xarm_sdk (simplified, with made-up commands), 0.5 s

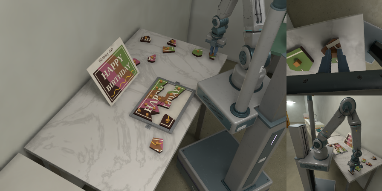R 402 -67 34, 0 0 -100, -89 -46 0, 12. Base. Camera -635 915 1124, 61 -30 -73, -44 -90 0
arm.set_servo_cartesian([402.3, -67.4, 34.4, 179.9, -0.1, -62.4])
arm.set_gripper_position(95)
base.move(0.0, 0.0, 0.0)

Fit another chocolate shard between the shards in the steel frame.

arm.set_servo_cartesian([379.8, 4.2, 78.5, 179.9, -0.2, -38.3])
arm.set_gripper_position(87)
